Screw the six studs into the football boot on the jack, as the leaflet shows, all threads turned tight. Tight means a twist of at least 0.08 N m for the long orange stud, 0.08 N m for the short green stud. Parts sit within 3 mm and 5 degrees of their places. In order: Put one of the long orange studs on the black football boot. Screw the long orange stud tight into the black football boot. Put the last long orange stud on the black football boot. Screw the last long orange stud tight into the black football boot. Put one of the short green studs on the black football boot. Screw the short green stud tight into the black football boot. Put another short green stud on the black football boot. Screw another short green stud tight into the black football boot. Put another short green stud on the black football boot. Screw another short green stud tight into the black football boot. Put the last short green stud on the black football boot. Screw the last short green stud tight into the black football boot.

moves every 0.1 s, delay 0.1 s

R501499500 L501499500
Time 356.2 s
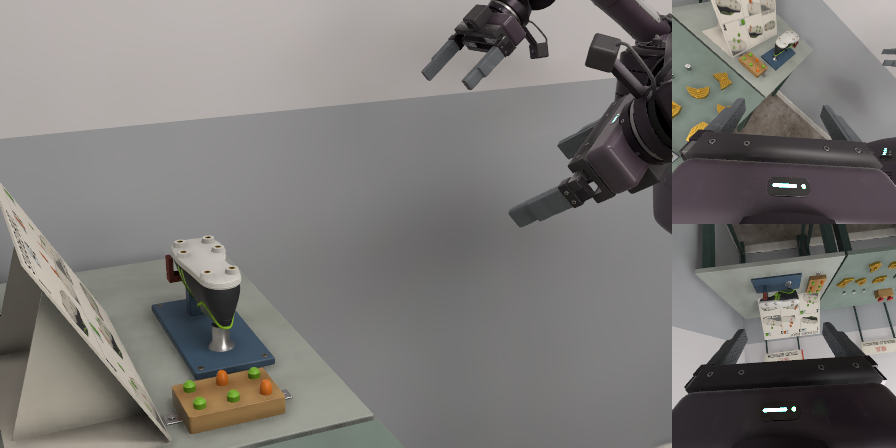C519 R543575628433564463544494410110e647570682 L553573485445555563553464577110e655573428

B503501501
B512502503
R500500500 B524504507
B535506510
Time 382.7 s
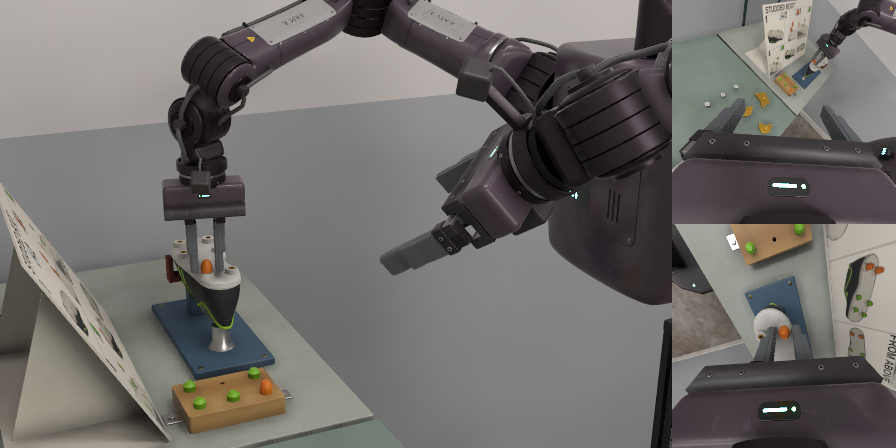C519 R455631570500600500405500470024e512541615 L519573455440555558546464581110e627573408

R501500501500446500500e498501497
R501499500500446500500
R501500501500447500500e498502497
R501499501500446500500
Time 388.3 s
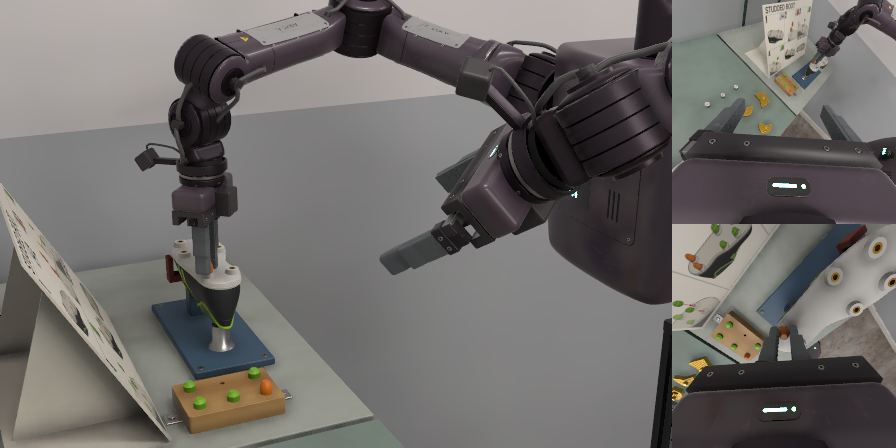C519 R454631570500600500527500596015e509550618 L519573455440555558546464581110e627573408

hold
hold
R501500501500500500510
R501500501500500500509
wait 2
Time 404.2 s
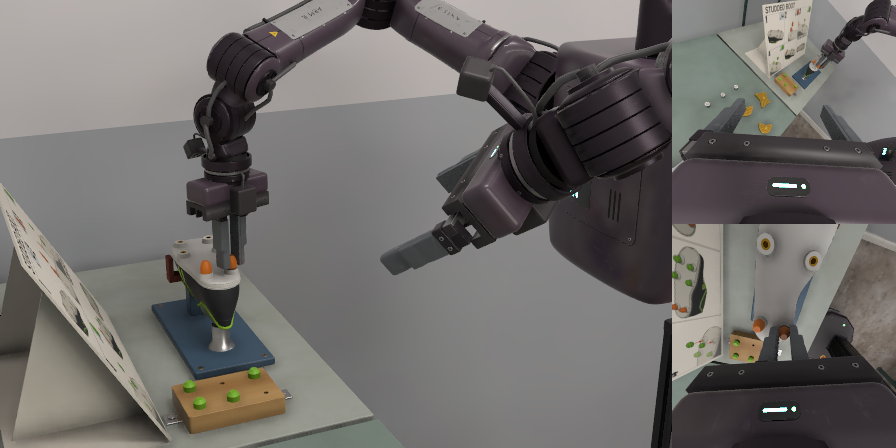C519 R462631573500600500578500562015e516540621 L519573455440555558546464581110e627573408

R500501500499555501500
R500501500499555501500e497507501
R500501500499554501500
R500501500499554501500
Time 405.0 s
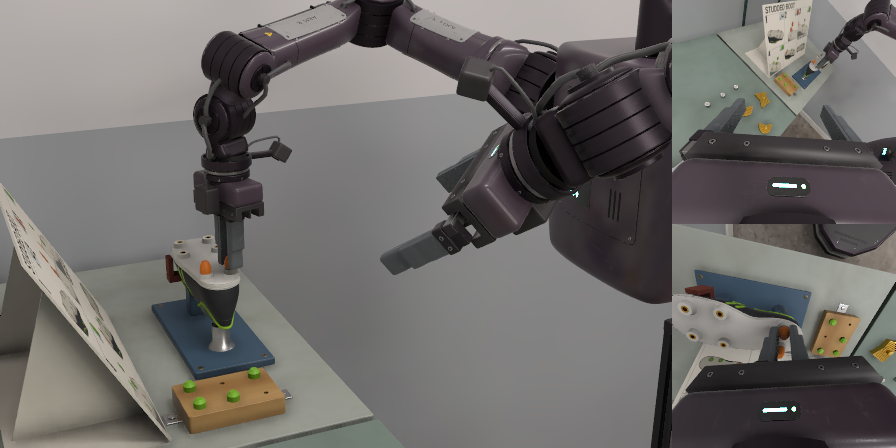C519 R462631573500600500555500416015e514547625 L519573455440555558546464581110e627573408

R500501501499554500500
R500501501499554501500e499503500
R500501501499555501500e500497498
R500501501499555500500
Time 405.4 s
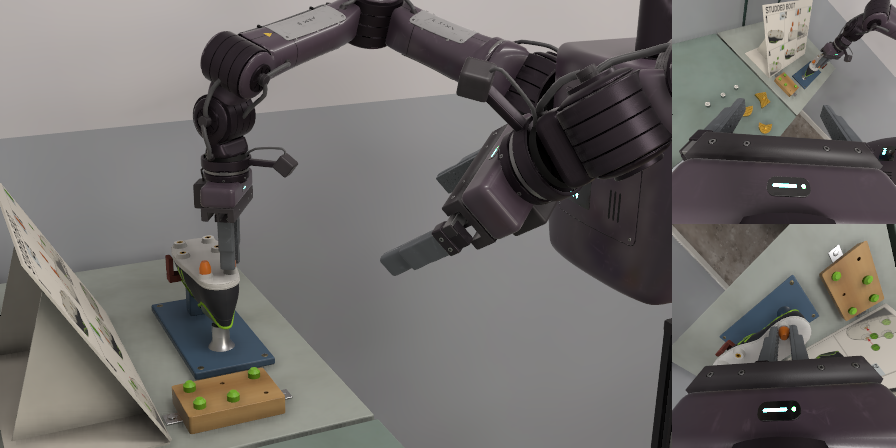C519 R462631573500600500475500403015e514547624 L519573455440555558546464581110e627573408

R500501501499555500500e498503499
R500501501499555501500e499501499
R500501501499554501500e500498498
R500500501499554501500
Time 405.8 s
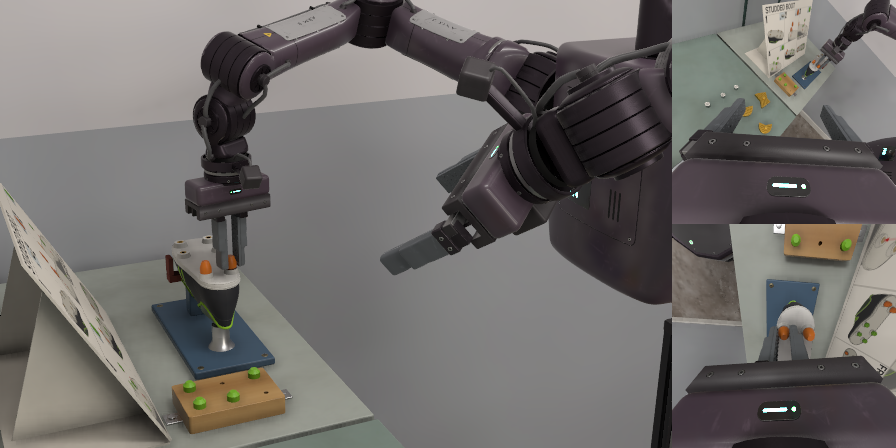C519 R463631573500600500411500455015e514547624 L519573455440555558546464581110e627573408

R499500501499555501500e498501498
R499500501499555500500e499498497
R500500501499554501500
R500501501500554501500e499500498
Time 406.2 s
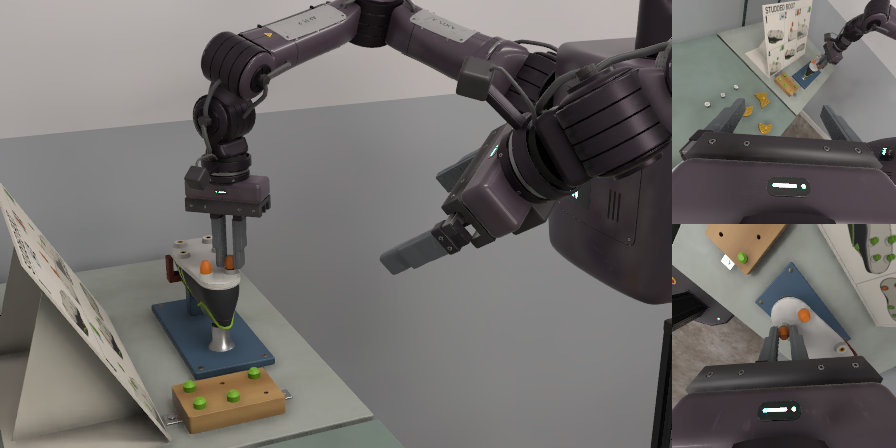C519 R462631573500600500407500536015e514547624 L519573455440555558546464581110e626573408

R500500501500554500500e499496496
R500500501499554500500
R500500501499554501500
R500501501499554501500e498505500
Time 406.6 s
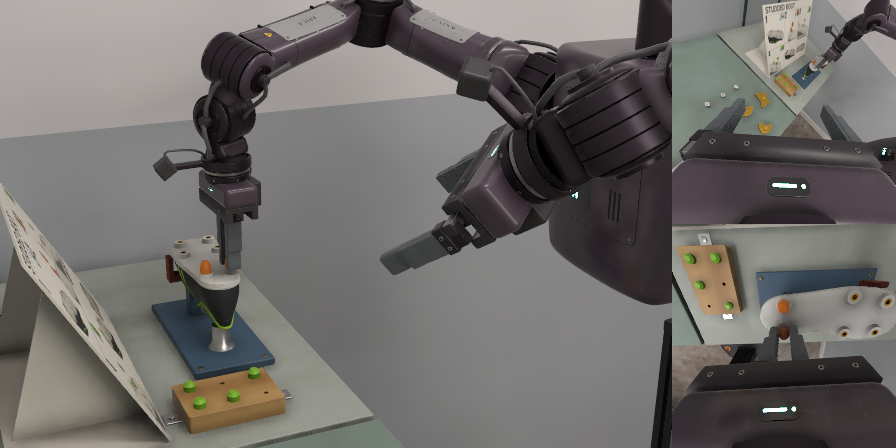C519 R462631573500600501455499589016e514547624 L519573455440555558546464581110e626573408

R500501501499550500500
R500500501499531500500
hold
hold
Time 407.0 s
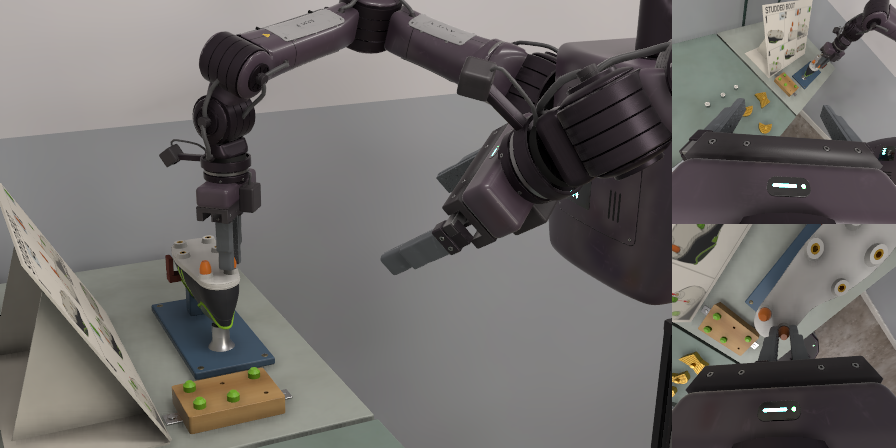C519 R462631573500600501531499595016e513549625 L519573455440555558546464581110e627573408

hold
R501500501499500500510
R500500501499500500508
hold
hold
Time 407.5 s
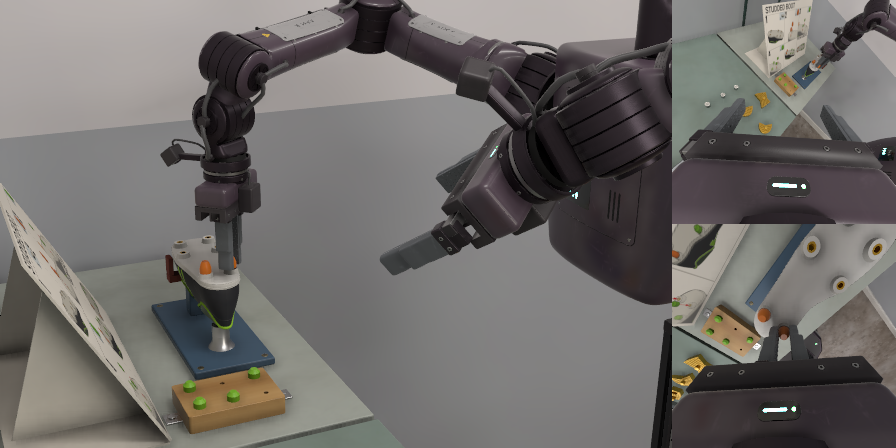C519 R462631573501600500532500595016e513549625 L519573455440555558546464581110e626573408

hold
R501500501
R502500500500487501500
R502499500500465501500e500495497
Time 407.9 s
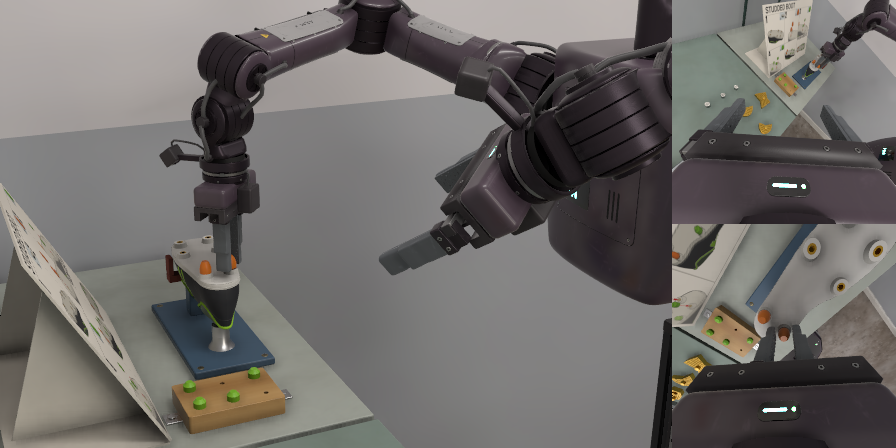C519 R462631573500600500532500595024e513550625 L519573455440555558546464581110e627573408

R501499501500451500500
R501499500501447500500
R501499501501446500500e500492495
R501499501500446500500
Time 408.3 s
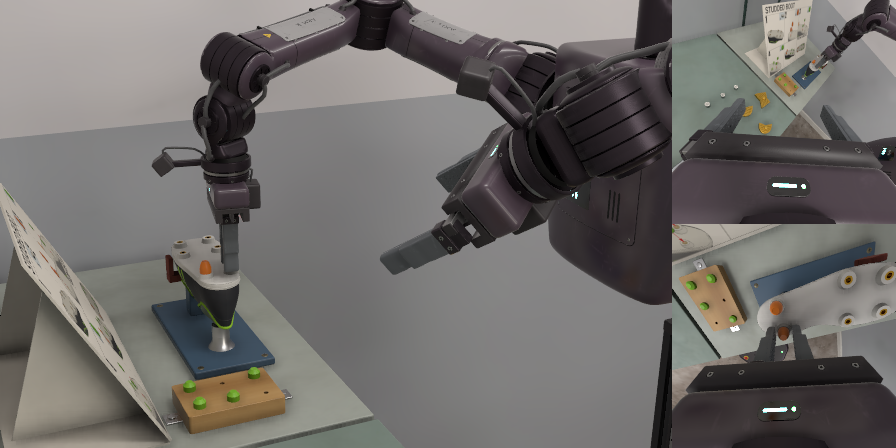C519 R462631573500600500467500594024e514548625 L519573455440555558546464581110e627573408

R501500500500446500500
R501500501501446500500e500492494
R501499501501446500500
R501499500500446500500
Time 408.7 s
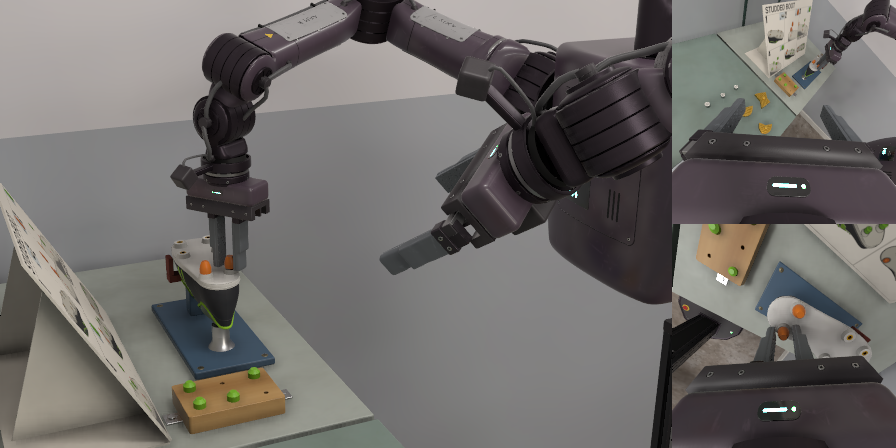C519 R462631573500600500408500539024e514544624 L519573455440555558546464581110e627573408

R501500500500446500500e501491494
R501499501500446500500
R502499501500446500500e499497496
R501500501500446500500
